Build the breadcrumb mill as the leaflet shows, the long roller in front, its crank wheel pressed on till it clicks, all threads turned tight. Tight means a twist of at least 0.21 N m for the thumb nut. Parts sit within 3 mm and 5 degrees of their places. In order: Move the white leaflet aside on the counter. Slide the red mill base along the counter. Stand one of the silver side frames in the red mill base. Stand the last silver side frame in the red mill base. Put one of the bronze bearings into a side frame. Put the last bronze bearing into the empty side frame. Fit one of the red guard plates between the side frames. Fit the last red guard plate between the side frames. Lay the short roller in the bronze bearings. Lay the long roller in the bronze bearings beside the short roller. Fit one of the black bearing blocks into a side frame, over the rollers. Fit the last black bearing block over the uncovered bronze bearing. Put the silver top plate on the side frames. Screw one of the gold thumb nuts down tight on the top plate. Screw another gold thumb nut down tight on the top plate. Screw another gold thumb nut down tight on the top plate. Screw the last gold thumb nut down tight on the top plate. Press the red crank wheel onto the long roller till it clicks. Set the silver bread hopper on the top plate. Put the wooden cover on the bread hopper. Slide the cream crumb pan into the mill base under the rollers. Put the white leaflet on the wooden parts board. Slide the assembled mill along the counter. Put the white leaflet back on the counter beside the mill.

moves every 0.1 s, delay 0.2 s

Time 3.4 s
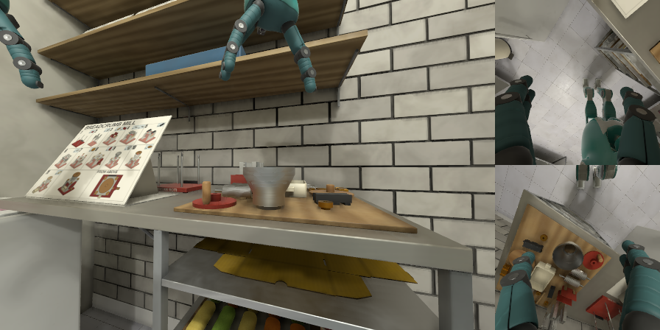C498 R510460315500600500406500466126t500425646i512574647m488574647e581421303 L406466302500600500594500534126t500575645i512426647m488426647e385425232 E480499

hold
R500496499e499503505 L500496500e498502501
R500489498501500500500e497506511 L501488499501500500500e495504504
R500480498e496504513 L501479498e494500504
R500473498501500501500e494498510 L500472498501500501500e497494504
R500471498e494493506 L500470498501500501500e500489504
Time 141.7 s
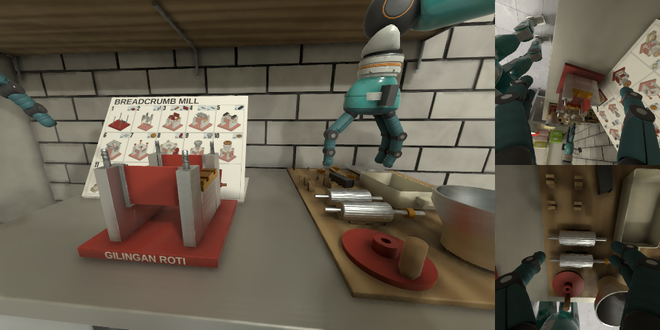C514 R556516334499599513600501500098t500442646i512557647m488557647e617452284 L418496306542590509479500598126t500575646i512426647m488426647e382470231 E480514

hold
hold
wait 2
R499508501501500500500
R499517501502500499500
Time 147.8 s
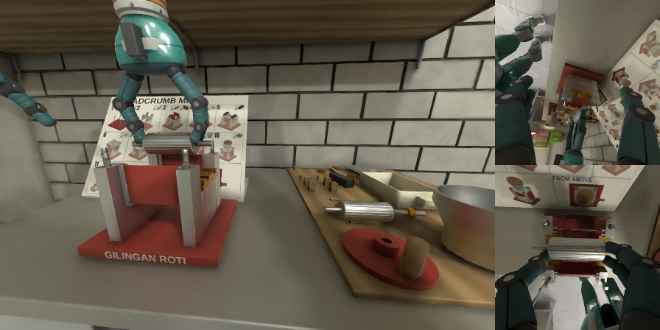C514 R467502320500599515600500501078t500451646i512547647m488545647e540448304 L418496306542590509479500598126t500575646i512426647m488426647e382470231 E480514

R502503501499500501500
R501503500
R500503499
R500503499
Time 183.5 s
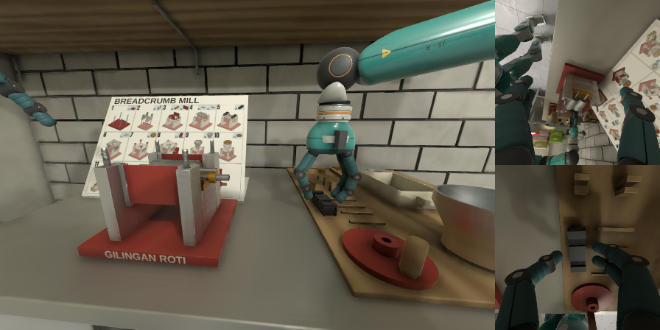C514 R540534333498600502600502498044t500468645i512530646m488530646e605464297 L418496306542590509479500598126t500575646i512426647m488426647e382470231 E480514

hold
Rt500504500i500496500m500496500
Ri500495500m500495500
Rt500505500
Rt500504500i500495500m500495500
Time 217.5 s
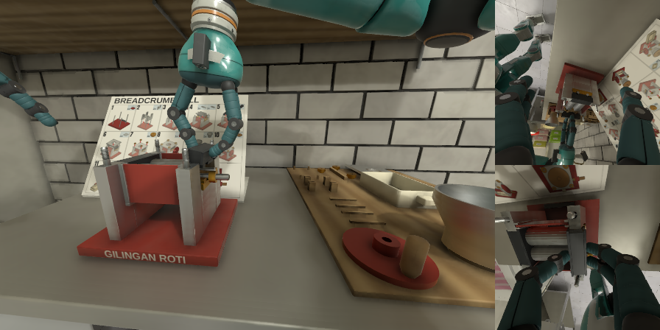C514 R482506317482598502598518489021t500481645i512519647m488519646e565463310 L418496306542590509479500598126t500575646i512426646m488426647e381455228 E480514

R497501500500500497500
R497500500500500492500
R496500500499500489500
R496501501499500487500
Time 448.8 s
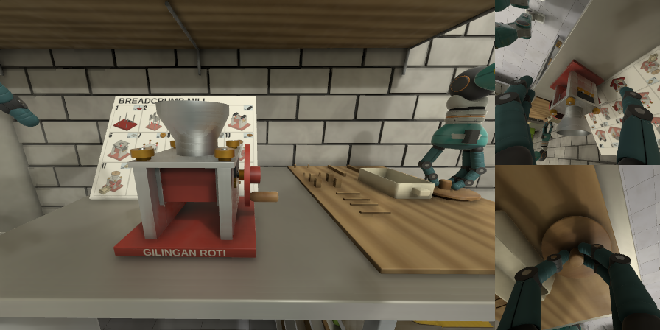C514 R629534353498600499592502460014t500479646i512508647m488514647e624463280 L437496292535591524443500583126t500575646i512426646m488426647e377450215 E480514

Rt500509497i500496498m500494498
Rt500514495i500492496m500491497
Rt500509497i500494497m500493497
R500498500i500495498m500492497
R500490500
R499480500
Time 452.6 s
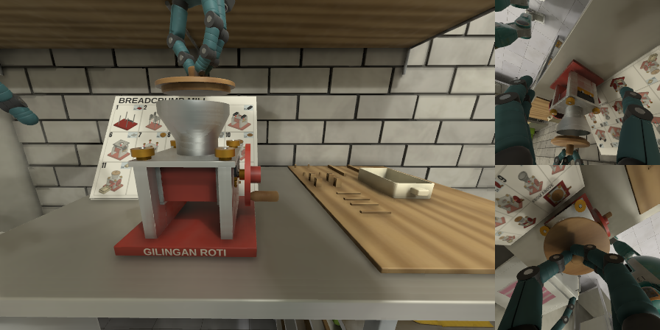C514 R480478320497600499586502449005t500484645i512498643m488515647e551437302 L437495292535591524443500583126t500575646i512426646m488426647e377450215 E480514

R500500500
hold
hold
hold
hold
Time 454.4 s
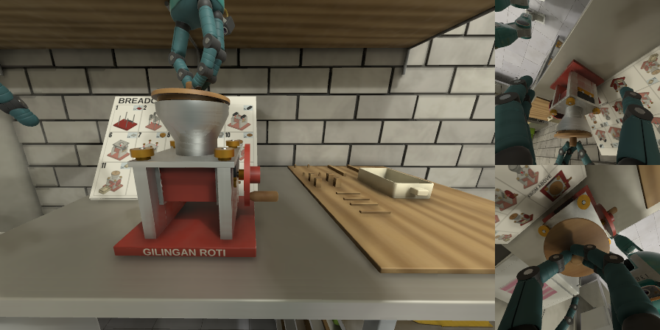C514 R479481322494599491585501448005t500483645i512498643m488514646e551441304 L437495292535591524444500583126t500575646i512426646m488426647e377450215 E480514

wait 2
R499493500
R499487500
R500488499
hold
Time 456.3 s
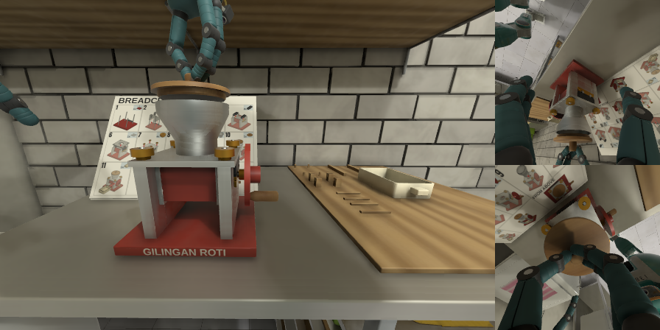C514 R479479322494600495586502449005t500483645i512498643m488514646e551439303 L437495292535591524444500583126t500575646i512426646m488426647e377449215 E480514

R501505500
R500504500
R500504500
R500505500
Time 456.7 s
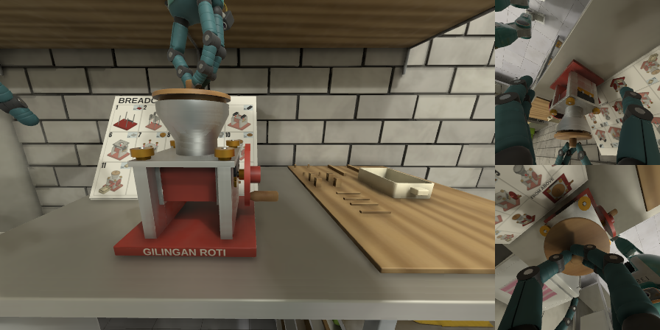C514 R479481322494600495586502449005t500483645i512498643m488514646e551440303 L437495292535591524444500583126t500575646i512426646m488426647e377450215 E480514

R500505501
R500500500
R500497500
hold
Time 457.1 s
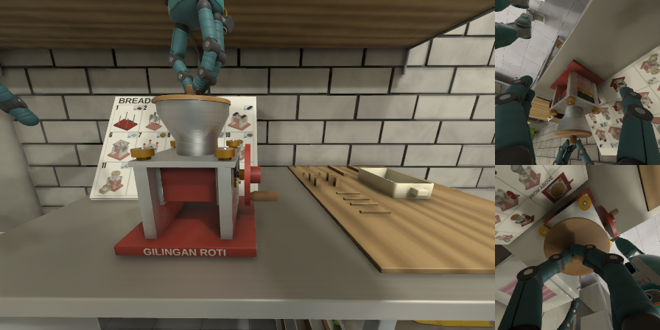C514 R479482322494600494586502449005t500483645i512498643m488514646e551441304 L437495292535591524443500583126t500575646i512426646m488426647e377450215 E480514

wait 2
R500499500
hold
R500498501500500501500
R501497501500501502500
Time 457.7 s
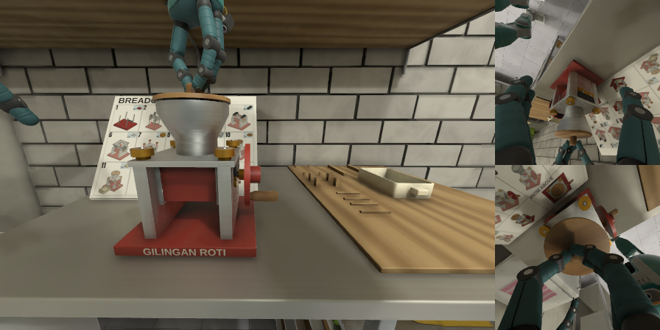C514 R479481322494600495586502449005t500483645i512498643m488514646e551440303 L437495292535591524444500583126t500575646i512426646m488426647e377449215 E480514

hold
R501501500
R500503500
R500504500
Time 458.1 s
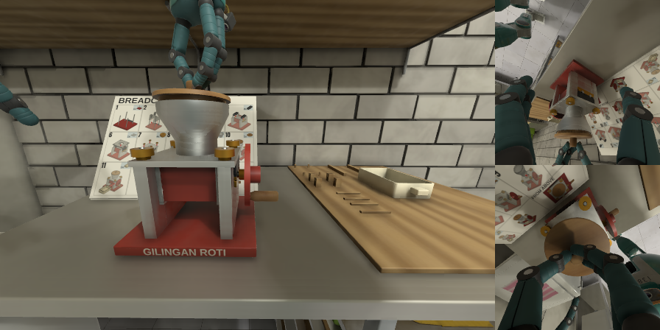C514 R479481322492600495585504448005t500483645i512498643m488513646e552440304 L437495292535591524443500583126t500575646i512426646m488426647e377449215 E480514

R500503500
hold
Rm500484493
hold
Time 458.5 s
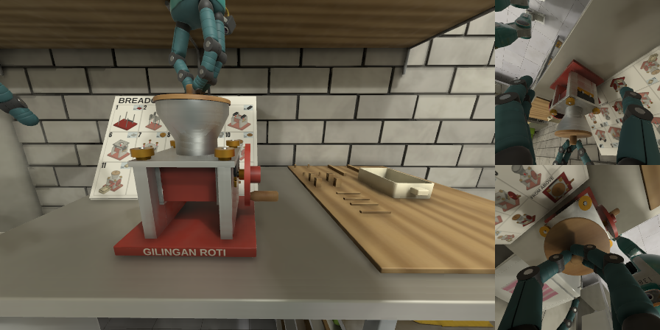C514 R479482322492600495585504448005t500483645i512498643m488513646e553441304 L437495292535591524443500583126t500575646i512426646m488426647e377450215 E480514

R500501500t500508498m500487495
Rt500503499m500495498
R500500500t500499500i500501500m500501500
Rt500498500i500502500m500502500
Rt500497500i500504500m500503500
Rt500496500i500505501m500504500
Rt500491500i500520503m500510500
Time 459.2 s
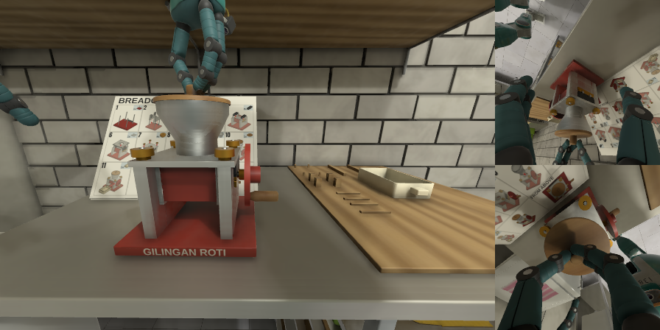C514 R479482322492600495585504448009t500481646i512499643m488516647e553441304 L437495292535591524444500583126t500575646i512426646m488426647e377450215 E480514

Rt500494500i500521503m500508500
Rt500497500i500518503m500505500
Ri500510501
Ri500505501
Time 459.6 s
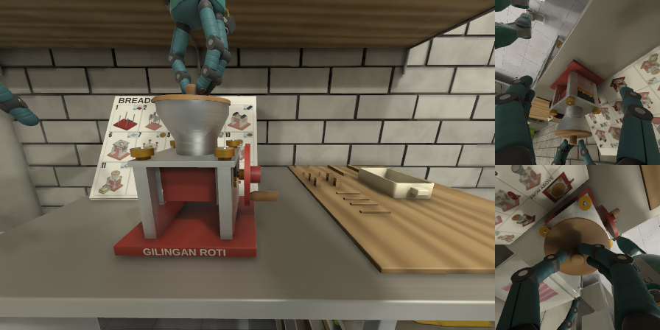C514 R479482322492600495585504448031t500474646i512519646m488524647e553441304 L437495292535591524444500583126t500575646i512426646m488426647e377449215 E480514

Ri500503500
hold
R500493500i500501500
R500484500
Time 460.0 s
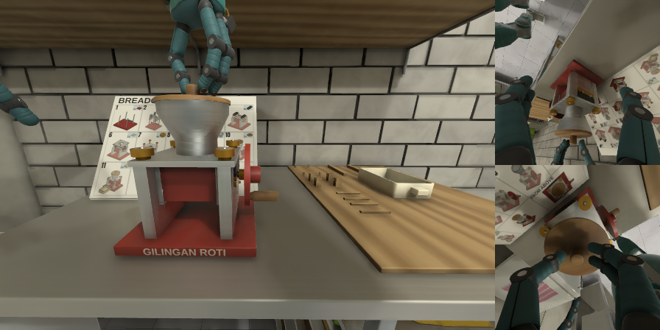C514 R479482322492600495585504448033t500474646i512524646m488524647e553441304 L437495292535591524444500583126t500575646i512426646m488426647e377449215 E480514

R500475500
R500469500
R500468500
R499473500
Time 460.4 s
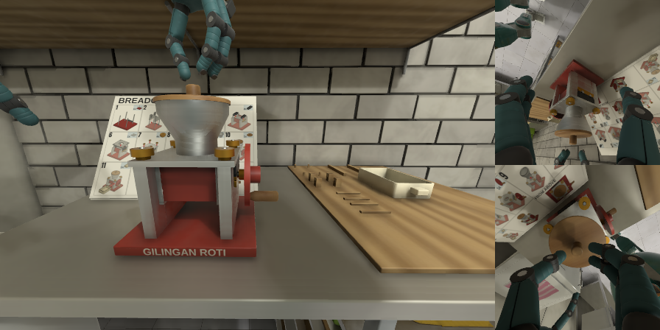C514 R479472322492600495585504448033t500474646i512524646m488524647e550437302 L437495292535591524443500583126t500575646i512426646m488426647e377449215 E480514

R499484500 L500500500
R500494500
hold
hold
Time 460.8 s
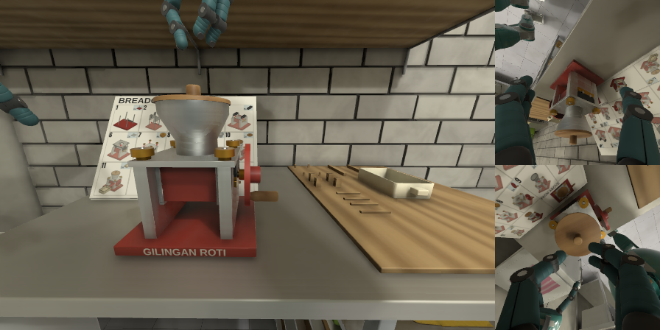C514 R479465322492600494585504448033t500474646i512524646m488524647e548433300 L437495292535591524444500583126t500575646i512426646m488426647e377450215 E480514

hold
B493496504
R500500500 B479490510
B465483516
B457478520
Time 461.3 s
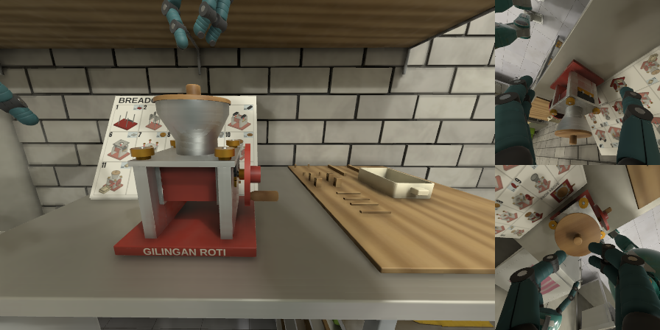C514 R479465322493600494585503448033t500474646i512524646m488524647e549433299 L437496292535590524444501583126t500575646i512426646m488426647e378449213 E480514

B456477522
B461481519
R498503504500500500500 B474487513
B489495505
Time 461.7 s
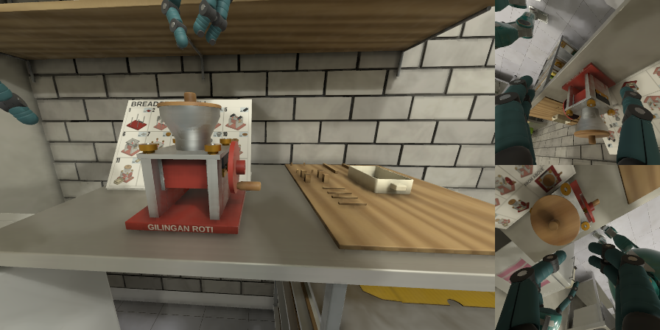C514 R479464322492600495585504448033t500474646i512524646m488524647e547433300 L437495292535591524443499582126t500575646i512426646m488426647e376450215 E480514

hold
hold
hold
hold
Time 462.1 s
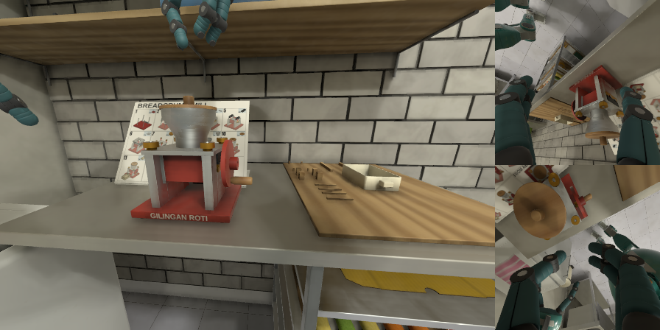C514 R479465322492600495585504448033t500474646i512524646m488524647e548433300 L437495292535591524443500582126t500575646i512426646m488426647e377450215 E480514

hold
hold
hold
hold
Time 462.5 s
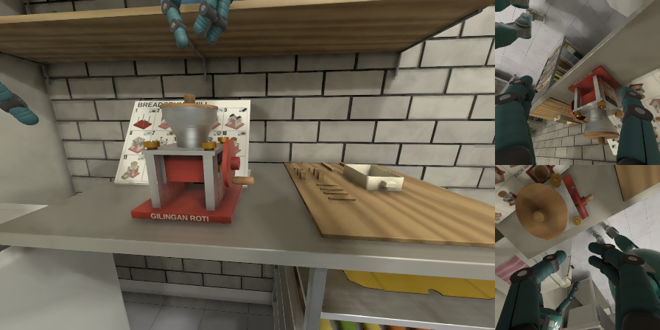C514 R479464322492600495585504448033t500474646i512524646m488524647e548433300 L437495292535591524444500583126t500575646i512426646m488426647e377449215 E480514

hold
R509503502t500496500i500504500m500504500e510498500 L497500506
R519508506501499500500t500488500i500513500m500513500e522496501 L493500514
R530513511502498500500t500480500i500521500m500520500e533500504 L490500522500501500500
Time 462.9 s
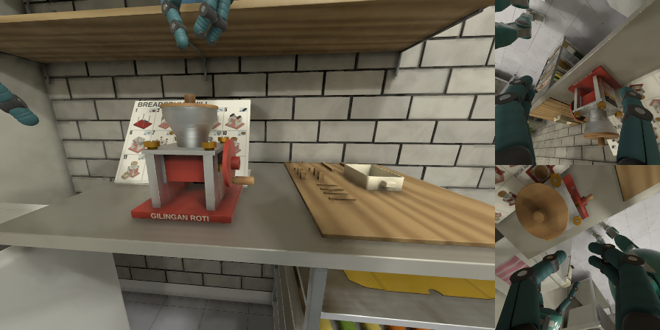C514 R480465322492600495585504448033t500474646i512524646m488524647e550433300 L437495292535591524444500583126t500575646i512426646m488426647e377450215 E480514

R538517513503497499500t500475500i500526500m500526500 L488501527500502500500
R545520515505496499500t500474500i500528500m500527500 L486501530500503500500
R550521516507495499500t500481499 L485500531500504500500
R553524516508495499500t500489499m500511499 L486501528500504500500
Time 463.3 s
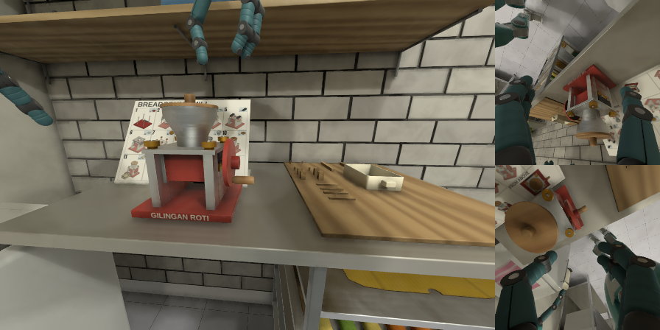C514 R493471327493600499587505451078t500452646i512547647m488547647e566434302 L432495302536590523445500584126t500575646i512426646m488426647e379451223 E480514

R553524516508494499500 L489501523
R552523516509494498500i500501500 L492501517500501500500
R552523516509494497500 L494501512500501500500
R552524516509493497500 L496501506
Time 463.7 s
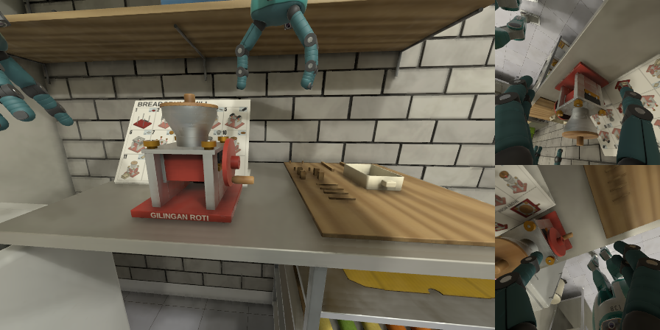C514 R516481334494599511591510459107t500437645i512562647m488562647e588440299 L427495313537590521449501586126t500575646i512426646m488426647e383454231 E480514

R552524516509493497500
R553524516510493497500
R553524516510493497500 L500500500
R552524517510494496500
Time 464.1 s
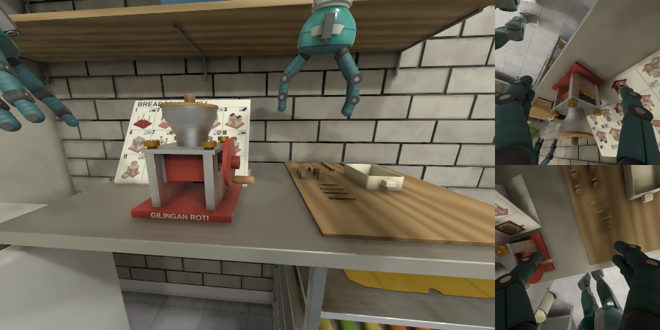C514 R541492342497596527595511471108t500437645i512562647m488562647e607445291 L426496315538590521450501587126t500575646i512426646m488426647e384454232 E480514

R552524517509494496500
R552525516509494496500
R552525516509495496500
R552524516508495497500
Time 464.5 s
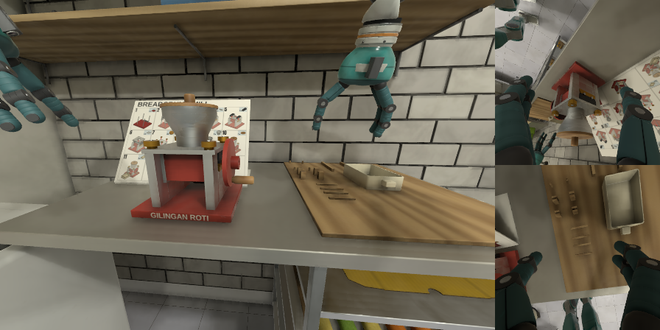C514 R561501349500592539598509481108t500437645i512562647m488562647e621449279 L426496315537590521450501587126t500575646i512426646m488426647e384454232 E480514

R550522516507495497500
R543520513506497497500
R535517511504498498500
R525512508503498499500
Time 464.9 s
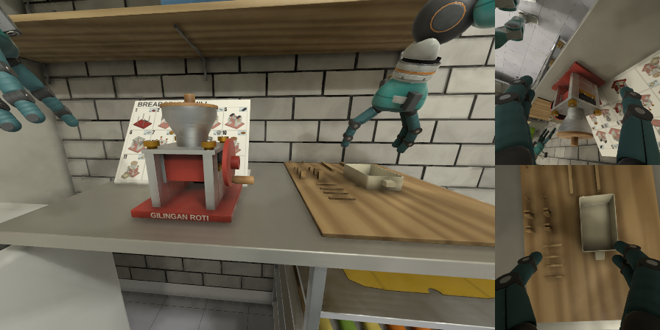C514 R585512357502587550599504489108t500437645i512562647m488562647e629450269 L426496315537590521450501587126t500575646i512426646m488426647e384454232 E480514

R517508506502499499500
R508504503
hold
R500500500
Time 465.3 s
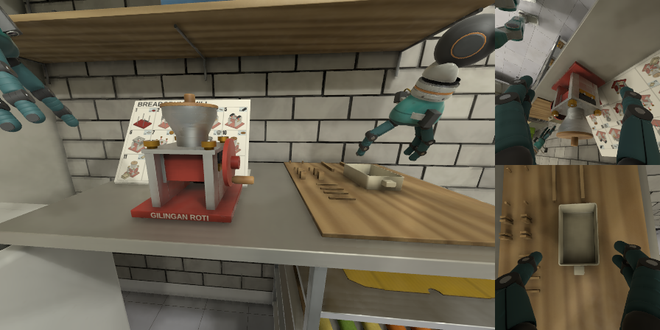C514 R593515359502585552600503491108t500437645i512562647m488562647e630450267 L426496315537590521450501587126t500575646i512426646m488426647e384454232 E480514

hold
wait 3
R499508501500501500500
R498516501
R498523501501501500500
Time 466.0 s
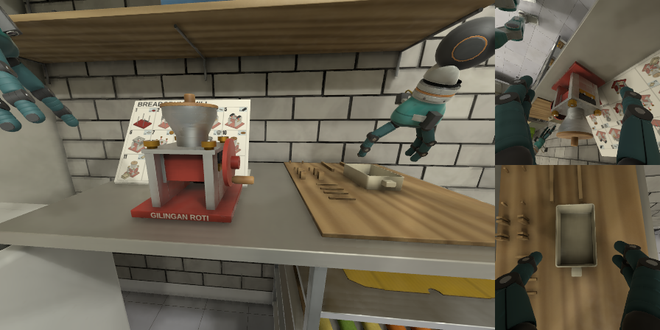C514 R593518360503585552599503490108t500437645i512562647m488562647e630451268 L426496315537590521450501587126t500575646i512426646m488426647e384454232 E480514

R499525501
R499523500
R500519500
R500515500e498501506
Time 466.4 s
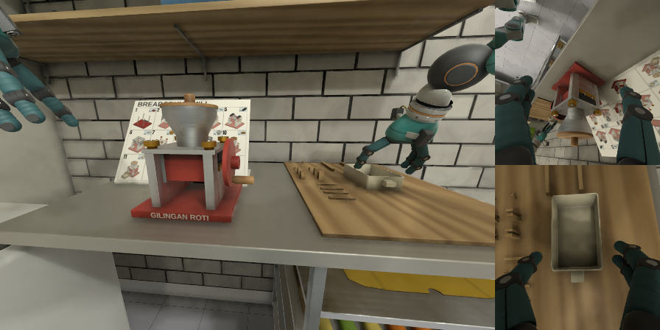C514 R592527360503585553599503489108t500437645i512562647m488562647e629453270 L426496315537590521450501587126t500575646i512426646m488426647e384454232 E480514

R500512500
R500505500
hold
hold
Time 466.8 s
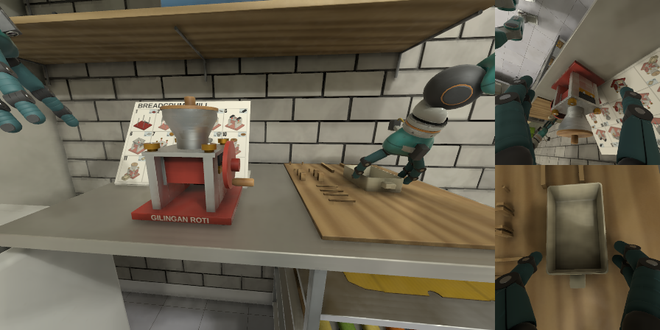C514 R592533360503585553599503489108t500437645i512562647m488562647e628455272 L426497315537590521450501587126t500575646i512426646m488426647e384455232 E480514

hold
R500500500
hold
Rt500506500i500496500m500495500
hold
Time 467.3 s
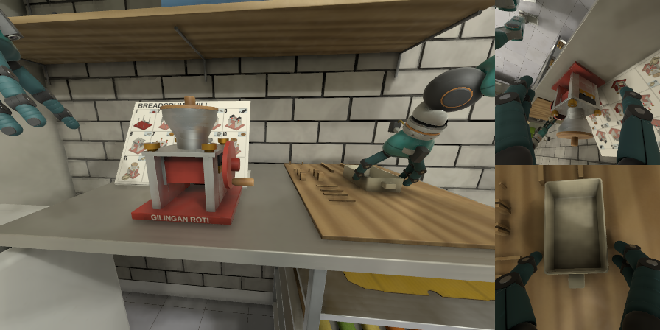C514 R592533360503585553599503489106t500438645i512562647m488561647e628455272 L426497315537590521450501587126t500575646i512426646m488426647e384455232 E480514

Ri500496500m500495500
Ri500496500m500495500
Rt500501500i500495500m500495500
Rt500502500m500495500
Rt500503500i500495500m500495500
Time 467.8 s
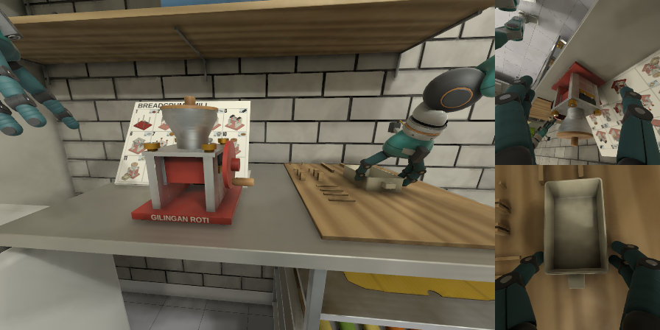C514 R592533360503585553599503489096t500443645i512556647m488555646e628455272 L426497315537590521450501587126t500575646i512426646m488426647e384455232 E480514

Rt500503500i500495500m500495500
Rt500503500i500495500m500495500
Rt500501500i500495500m500499500
Rt500499500i500495500
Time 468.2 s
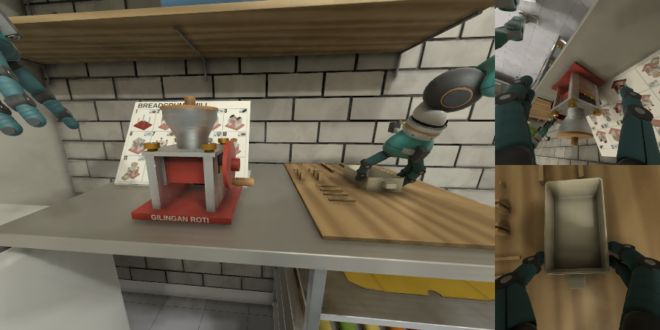C514 R592533360503585553599503489088t500444645i512549647m488550646e628455272 L426497315537590521450501587126t500575646i512426646m488426647e384455232 E480514

Rt500504500i500498500m500496500
Rt500514500i500492500m500490500
Rt500523500i500486500m500483500
R500494500t500525499i500482499m500481499
R499485500t500526499i500480499m500479499
R498473499t500525498
